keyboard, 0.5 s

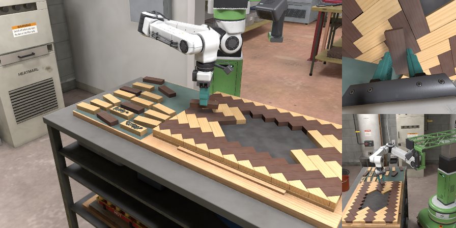R 119 512 1127, 0 100 0, -22 0 -97, 34. Base. Camera 618, -1 45 89, 100 2 0

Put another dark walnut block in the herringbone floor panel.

> d78 f8 s73 q15 x9
